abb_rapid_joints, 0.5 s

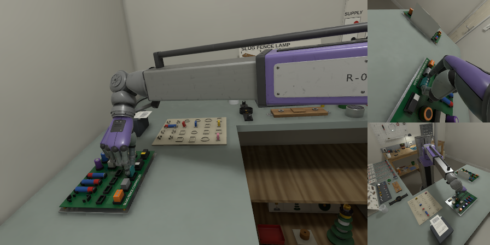R joints 7 86 250 35 -99 -108, 736 20 52, 0 0 -100, -23 97 0, 4, tips 15 30 122, 15 65 123, 7 32 71, -8 28 65, -17 31 57. Torso joints 649. Base. Camera 381 432 376, 37 -85 -38, -93 -36 -10
MoveAbsJ [6.7,86.4,250.1,35.0,-98.7,-108.5], vmax, fine, tool0;
g_MoveTo 3.9;
Set_thumb [15.3,29.9,121.6];
Set_index [15.3,65.4,122.5];
Set_middle [6.7,32.1,71.1];
Set_ring [-7.7,28.0,64.7];
Set_little [-16.9,31.1,56.5];
Set_torso [648.8];
Set_base [0.0,0.0,0.0];

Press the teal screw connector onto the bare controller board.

MoveAbsJ [6.9,86.3,249.7,35.4,-98.9,-108.6], vmax, fine, tool0;
g_MoveTo 0.0;
Set_thumb [17.2,44.8,116.4];
Set_index [17.6,49.4,118.5];
Set_middle [6.7,32.0,70.8];
Set_ring [-7.8,28.0,63.5];
Set_little [-16.5,31.2,57.0];
Set_base [-0.2,0.0,0.0];
